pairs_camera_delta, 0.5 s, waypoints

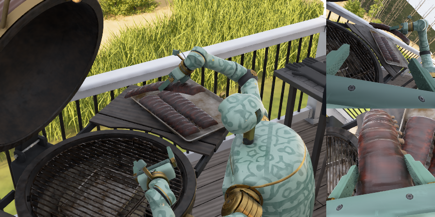R 14 -103 1985, -63 55 55, 46 -30 83, 85. L -34 164 1466, -13 -45 88, 91 -41 -8, 110. Camera 1155, -2 -85 -52

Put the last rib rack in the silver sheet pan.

R: position x=+95 y=-44 z=+74 rotation rx=-1.6 ry=+11.5 rz=+8.7 grip=-4 | L: position x=+0 y=+0 z=+0 rotation rx=+0.0 ry=-0.1 rz=+0.0
